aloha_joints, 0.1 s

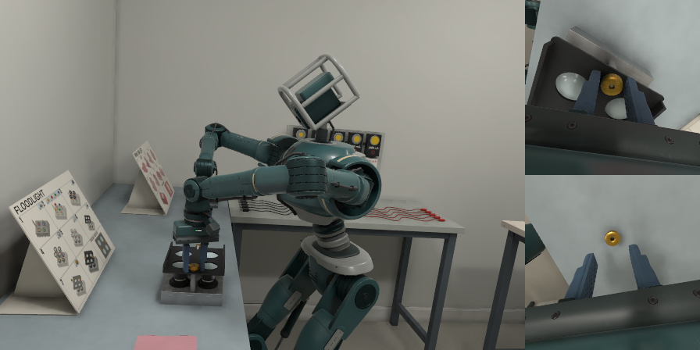R joints 107 56 -117 129 -90 74 -2, 348 -210 86, 0 1 -100, 95 -30 0, 42. L joints 108 36 -116 100 -77 72 148, 467 156 106, 0 -1 -100, 100 -1 0, 32. Torso joints 353. Base. Camera 752 1159 574, -41 -89 -20, -91 40 9
[1.878, 0.623, -2.024, 1.741, -1.352, 1.261, 2.587, 0.29, 1.866, 0.983, -2.034, 2.247, -1.576, 1.294, -0.035, 0.38, 0.353, 0.000, 0.000, 0.000]

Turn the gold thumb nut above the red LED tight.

[1.879, 0.622, -2.025, 1.741, -1.352, 1.260, 2.634, 0.29, 1.866, 0.983, -2.034, 2.247, -1.576, 1.294, -0.035, 0.39, 0.353, 0.000, 0.000, 0.000]
